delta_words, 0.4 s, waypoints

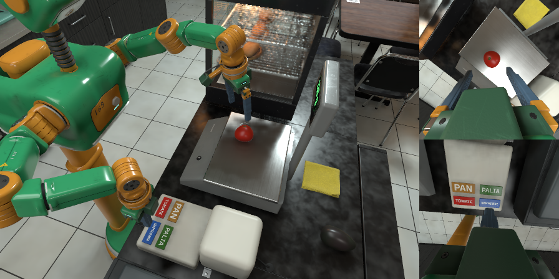R -156 652 269, 0 100 0, -32 0 -95, 0. L 96 519 569, 19 98 8, 47 -2 -88, 80. Camera 767, 1 76 65, 100 -1 0

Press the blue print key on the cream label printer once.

R left 4 down 18 near 2 tipaway 0 L right 0 tipaway 0
